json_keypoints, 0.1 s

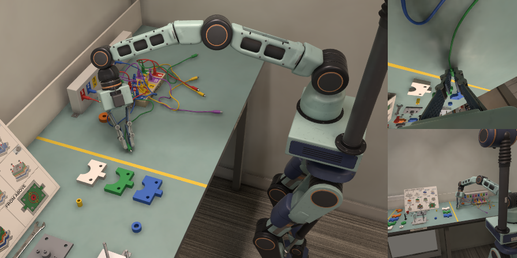R 588 294 962, -34 31 -89, -68 -73 0, 10. Base. Camera 27 1138 1928, 27 -69 -68, -93 -36 0
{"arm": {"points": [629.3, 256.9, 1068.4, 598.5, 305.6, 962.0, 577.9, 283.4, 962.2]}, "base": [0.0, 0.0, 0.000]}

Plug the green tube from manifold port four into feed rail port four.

{"arm": {"points": [626.1, 250.4, 1104.3, 593.7, 295.2, 997.3, 579.5, 281.1, 997.6]}, "base": [0.1, 0.0, 0.000]}
